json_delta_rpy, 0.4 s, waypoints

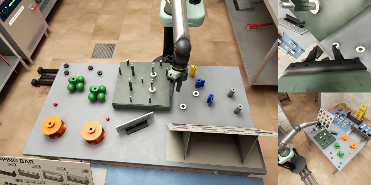R 811 -9 119, 44 -8 -90, -71 58 -40, 52. Base. Camera 1370 -77 912, -56 -11 -82, -10 99 -7

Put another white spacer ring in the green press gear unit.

{"arm": {"position": {"x": 7.2, "y": 19.5, "z": -25.2}, "rotation": {"roll": -16.9, "pitch": 8.8, "yaw": 29.3}}, "base": {"forward": 0.0, "left": 0.2, "turn_left": 0.0}}
